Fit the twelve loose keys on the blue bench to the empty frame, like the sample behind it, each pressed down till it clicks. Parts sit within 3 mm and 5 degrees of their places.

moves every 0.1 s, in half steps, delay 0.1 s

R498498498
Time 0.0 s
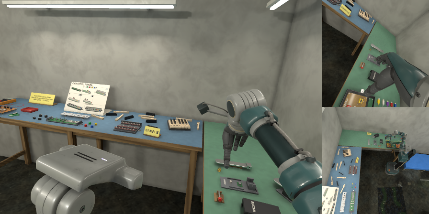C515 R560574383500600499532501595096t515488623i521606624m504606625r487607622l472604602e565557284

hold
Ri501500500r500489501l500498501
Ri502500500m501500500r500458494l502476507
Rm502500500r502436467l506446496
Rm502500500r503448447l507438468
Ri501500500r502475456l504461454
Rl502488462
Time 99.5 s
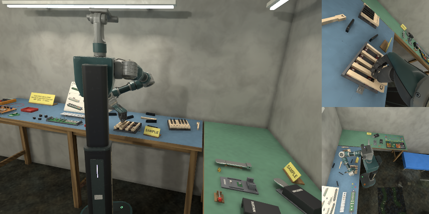C515 R430629587499600500598501479000t515544624i523552625m506552625r490540565l479539559e475549610

hold
Rr500501498l500501499
R498506498l500501499
R498512498
R499514496
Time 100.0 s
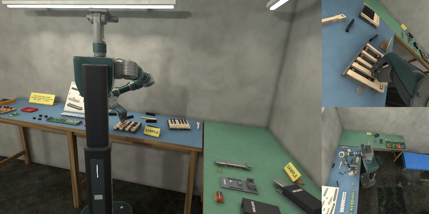C515 R430629587499600500598501479000t515543624i524552626m507552625r490541561l479540555e474549610

R499512496
R500514498
R502518498t501507498i499497499m500498500
R502520498t501511496i499495498m499495498r499501499
R502520500t501509497i499497499m499496499r499501498l500501499
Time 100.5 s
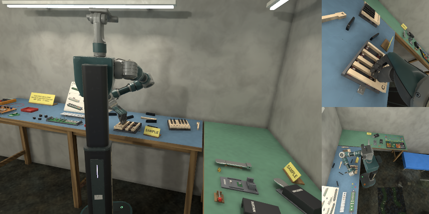C515 R430632587499600500598501479000t515543624i524552626m507552625r490541561l479540555e474550609

Rm500497499
Rt501508497m500498499
Rr500500501l501499500
hold
hold
R500510498
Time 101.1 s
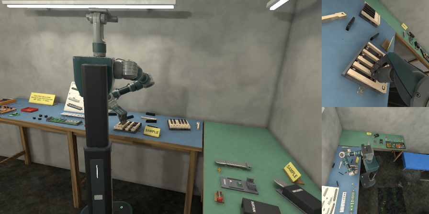C515 R430632587499600501598501479000t514542624i523551625m506550625r490542560l479540554e474550609

R500500498
R500488498
R502480500i500498499l500500501
R507478505500508498500t501502499i500501500m500502500r500499501
R516484515500518498500t500493500i501508500m500509500r500498503l501499502
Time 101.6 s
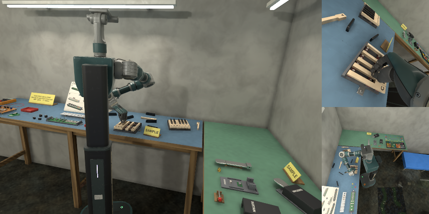C515 R430630588499600500598501479000t515543624i524551625m506551625r490542560l479540554e475549610

R533492538500534500500t500486500i501509499m500513500r500499505l501498503
R550496559500550500500i500512500
R566498576502564500500r500500502l500500502
R571498583502572500500r500500502
R574498584500574500500i500501500r500500501l500500501
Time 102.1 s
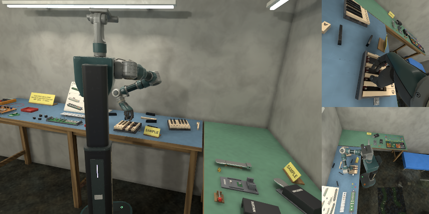C515 R440628599500600500586500448018t515530624i524564625m506564625r490540565l479538558e488545606

R574498584500576500500l500500501
R574500586502576500500e542488476
R574500586502574500500l500501501e531490481
R569498583502570500500e518498488
R566498576500566500500e508506492
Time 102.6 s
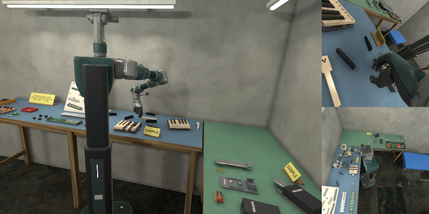C515 R461628623500600500530500405020t515529624i524565625m506564625r490540566l478539559e501542599

R560498567502560500500e505504495
R552498558502552500500
R539498547502542500500
R528502535502532500500
R519516522502520500500
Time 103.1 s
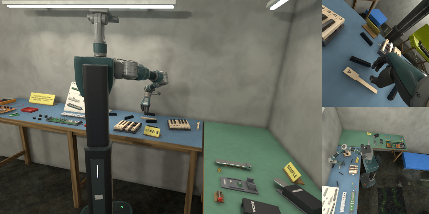C515 R475628639500600500484500401020t515529624i524565625m506564625r490540566l478539560e502543598

R513528512502512500500
R505528505
R500520500500502500500
hold
R497502497
